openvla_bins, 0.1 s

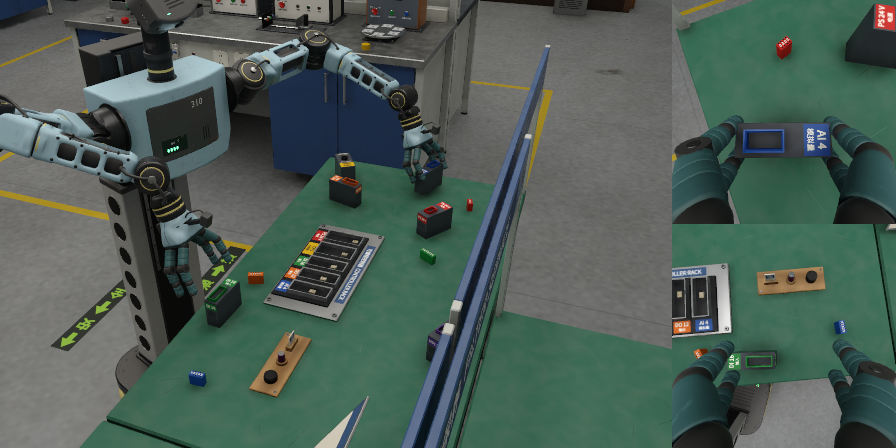R -267 99 1297, 37 86 34, -43 49 -76, 102, tips 19 -60 131, 19 59 131, -19 59 131, -19 -59 131. L 265 -151 1855, 35 92 19, -71 39 -59, 83, tips 19 49 131, 19 -50 132, -19 -50 132, -19 49 132. Base. Camera 939, -1 -84 -54

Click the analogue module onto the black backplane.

128 128 128 128 128 128 234 128 128 128 128 128 128 128 128 128 128 128 128 123 132 119 128 118 122 155 128 128 128 128 128 128 128 128 128 128 128 128 128 128 128
